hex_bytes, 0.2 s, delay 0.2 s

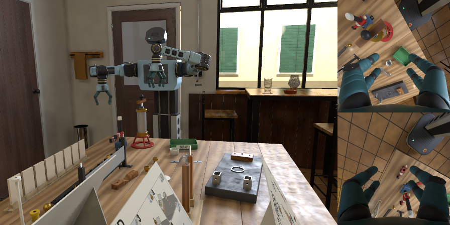R -463 262 1827, 0 100 0, 96 0 28, 66, tips 19 -41 131, 19 41 131, -19 41 131, -19 -41 131. L -77 128 1636, -1 100 -1, 75 1 66, 60, tips 19 38 131, 19 -38 131, -19 -38 131, -19 38 131. Base. Camera 514, 0 18 98, 100 1 0

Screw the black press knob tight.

8037FD8018008008006918008008008008008008008008008008008007DC84F7FE80280178D762800800800800800800800800800800800800800800800
